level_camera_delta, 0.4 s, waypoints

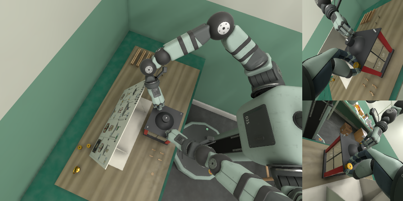R 90 688 268, 3 100 -6, 42 -7 -90, 15, tips 12 25 104, 20 53 105, 5 52 105, -8 34 52. L 156 688 104, -5 100 4, 71 6 -70, 15, tips 12 -25 105, 21 -53 106, 5 -52 105, -8 -34 51. Base. Camera 880, 8 92 38, 100 -8 0

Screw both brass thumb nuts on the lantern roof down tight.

R500500500500594500485t503509498i499496499m500496498r500500497 L500499502501596500485t501489497i499508498m500503499r500500497 B500500500
